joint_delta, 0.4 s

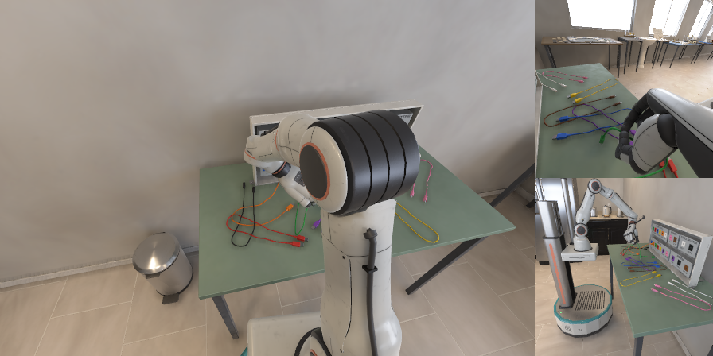R joints -14 18 112 -69 93 148, 546 -74 126, 34 -32 -88, -67 -74 1, 0, tips 25 60 154, 27 74 155, 9 64 89, -14 61 80, -31 60 72. Torso joints 461. Base. Camera 23 149 731, 71 -7 -70, -10 -100 0

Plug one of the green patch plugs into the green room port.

R460511553529462580501t506532478i507470478m500500500r500500500l501499500 B500500500
